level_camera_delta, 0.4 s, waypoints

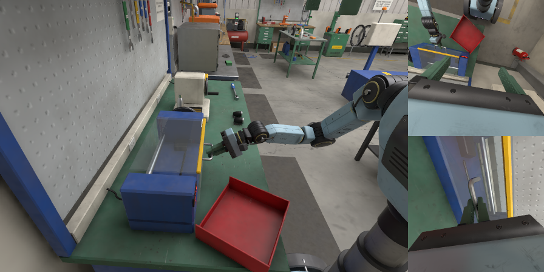R 37 527 670, -89 44 -10, -44 -90 3, 10. L 183 3 363, 0 100 0, -6 0 -100, 110. Camera 673, 1 55 83, 100 -2 0

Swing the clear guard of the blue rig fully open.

R504484500500501499498 L500500500
